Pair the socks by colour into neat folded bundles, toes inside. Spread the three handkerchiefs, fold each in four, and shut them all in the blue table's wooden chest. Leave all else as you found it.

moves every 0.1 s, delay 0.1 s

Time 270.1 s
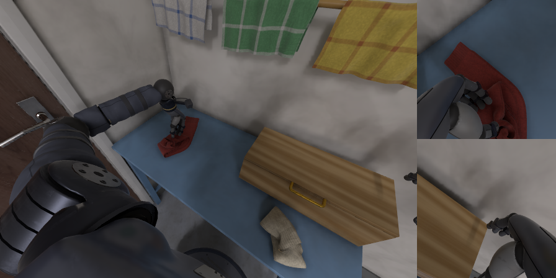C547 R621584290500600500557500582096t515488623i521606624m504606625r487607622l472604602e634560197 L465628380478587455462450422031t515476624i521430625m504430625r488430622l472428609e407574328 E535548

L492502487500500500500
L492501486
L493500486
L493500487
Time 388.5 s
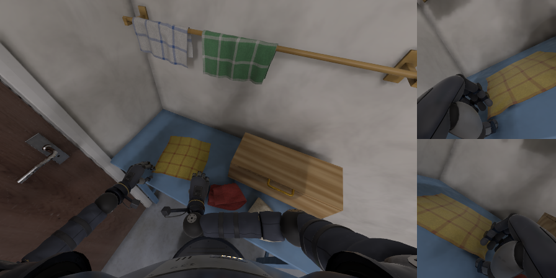C551 R487669326490585552517449585022t515528624i521565625m504565625r487566622l473568609e567623274 L435669337530585544483550415022t515472624i521435625m504434625r488434622l472432609e391607229 E500552

hold
L500500500
hold
R500499500499500500500t500496501i500504500m500504500r500504500l500504500 L500499500t500504500i500496500m500496500r500496500l500496500
R501494500497500500500t500491501i500509500m500509500r500509500l500509500 L500494500498501502500t500509500i500491500m500491500r500491500l500491500
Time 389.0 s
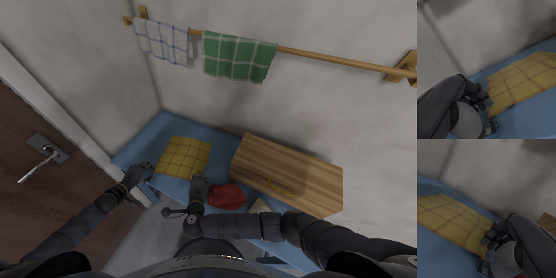C551 R487669326490585552517450585024t515527624i521566625m504566625r487567622l473569609e567623274 L435669337530585544483550415024t515473624i521434625m504434625r488433622l472431609e391607228 E500552

R501488500494499500500 L500488500495502503500t500508500
R500483501491498500500e508495509 L500483501493502504500
R501480503489498500500e507493512 L501480503491502505500
R502481508489498499500e506492513 L502480508490503506500
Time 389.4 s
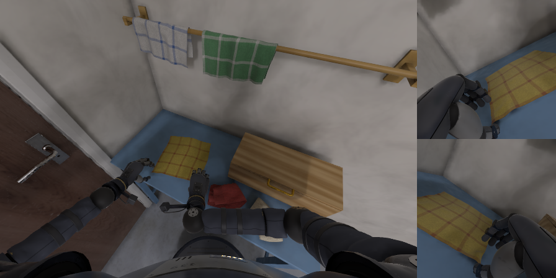C551 R488663326489591540515461591040t514519625i521574625m504574626r487575622l473577609e570621277 L435663337526590534478540411039t515480624i521426625m504426626r488425622l472424609e382597235 E500552

R503483513489497498500 L503482513490503507500
R504484520488497498500 L504485519490503507500
R504486524488497498500 L505487523490503507500
R504490523491497498500 L505490522492502506500e499485537
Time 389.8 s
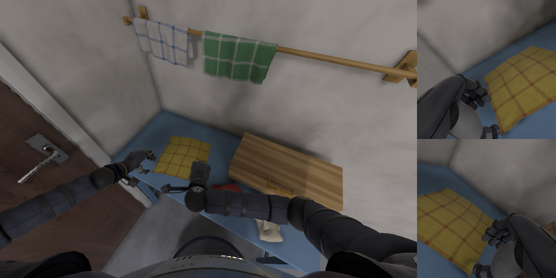C551 R489656333491597523510478597040t514519625i521574625m504574626r487575622l473577609e571617284 L436656344517597519470523407040t515481624i521426625m504425626r488425622l472423609e375585254 E500552

R504494518494498498500 L505493517495502504500
R502497509 L503496509
R500498502 L501498503
R500499500500500500500 L501499500500500500500
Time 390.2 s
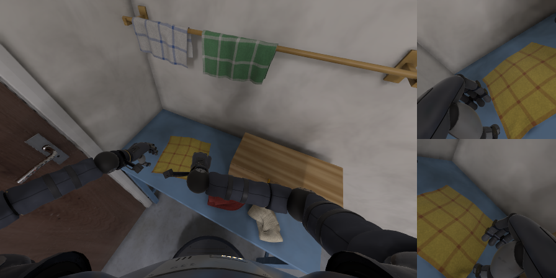C551 R490654338492598518508483598040t514519625i521574625m504574626r487575622l473577609e571615287 L437654349514598514468517407040t515481624i521426625m504425626r488425622l472423609e376583261 E500552

hold
hold
hold
R500500499
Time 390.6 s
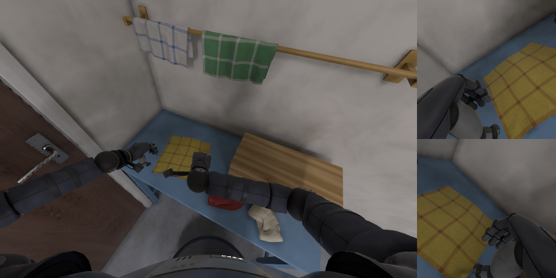C551 R490654338492598517508483598040t514519625i521574625m504574626r487575622l473577609e571615287 L437654349513598513468517407040t515481624i521426625m504425626r488425622l472423609e376583261 E500552

hold
R500500499
hold
hold
R502500504499502500500t501502500i500498500m500498500r500498500l500498500 L502500505499499500500t500499500m500501500r500502500l500502500
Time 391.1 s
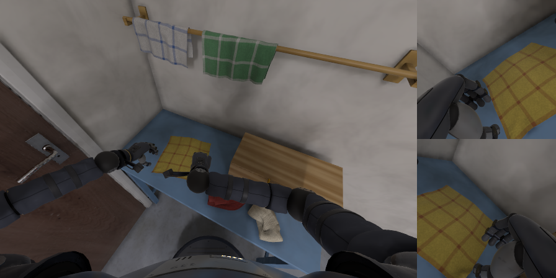C551 R490654338492598517508483598040t514519625i521574625m504574626r487575622l473577609e572615287 L437654349514598514468517407040t515481624i521426625m504425626r488425622l472423609e376583261 E500552

R503501510497503500500 L505500511497499501500t500494499i500502500m500502499
R504502516496504500500e497495508 L508502517495498502500t500498500m500502500
R506504519495505501500 L510504520495498502500t500495500i500502500
R506506519495506501500 L510505520495498501500t500502500
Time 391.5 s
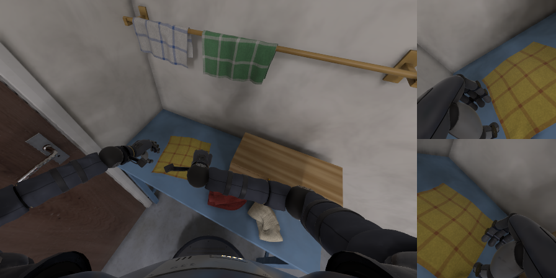C551 R492655343493599513513488598036t515521625i521572625m504572625r487573622l472575609e570613290 L440655354512599509470512405035t515477624i521427625m504427625r488427622l472425609e380586268 E500552

R505507518495505501500 L509506518496498501500
R505508515496504500500 L508507516497498501500
R505509514497503500500 L507509515497499501500
R504510512498502500500 L505509514498499501500
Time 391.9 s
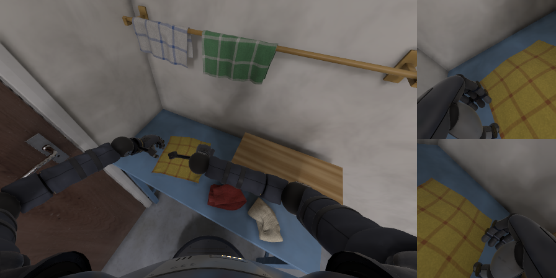C551 R494659350493600507520495598036t515521625i521572625m504572625r487573622l472575609e568612291 L443658362510599503472505404036t515479624i521428625m504428625r488427622l472425609e386590276 E500552

R503510511 L504510512499499501500
R502512509500501500500 L504512510
R502515508 L503514509500500500500
R501517506 L502517506
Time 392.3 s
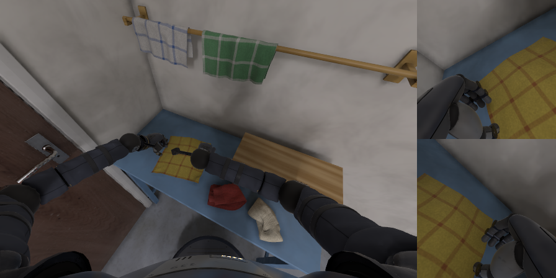C551 R495663354493600505522497598036t515521625i521572625m504572625r487573622l472575609e566612292 L445663366509600501473503404036t515479624i521428625m504428625r488427622l472425609e390592279 E500552

R501517503e498500500 L501518504
R500514501 L500516501
R500509500 L500511500
R500505499
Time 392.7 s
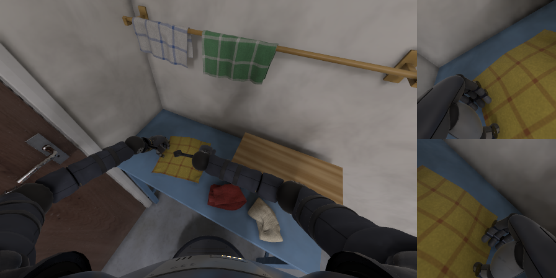C551 R495671356493600505522497597036t515521625i521572625m504572625r487573622l472575609e565613291 L445671368509600501473503404036t515479624i521428625m504428625r488427622l472425609e394596281 E500552

L500501500
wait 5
R500499500
hold
hold
